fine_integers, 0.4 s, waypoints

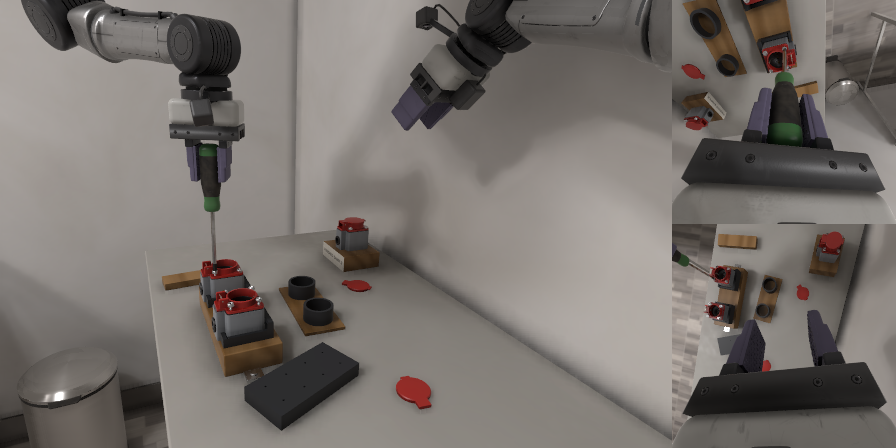R 294 -175 346, 29 60 -74, 91 -42 1, 50. L 172 103 252, 3 1 -100, -36 93 0, 29. Base. Camera -353 -271 372, 91 30 -30, 33 -94 4
29378,-17546,34578,-22130,-14120,-8522,4981,17189,10311,25206,-5637,30617,147,2876,0,0,0

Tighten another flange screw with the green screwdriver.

29334,-17591,34562,-22164,-14169,-8480,4981,17198,10180,24898,9715,29526,-150,0,11,6,-6
